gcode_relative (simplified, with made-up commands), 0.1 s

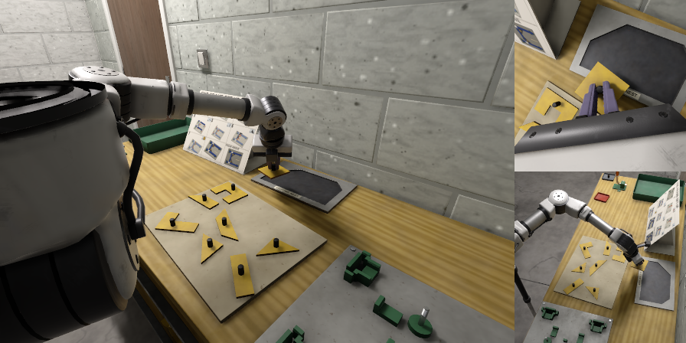R 813 306 101, 38 30 -88, 63 -78 0, 12. Base. Camera 251 -205 472, 61 64 -46, 71 -70 -3

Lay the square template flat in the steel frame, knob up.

G91 G1 X14.9 Y11.3 Z-5.0 A0.1 B-0.1 C3.4 S0.1
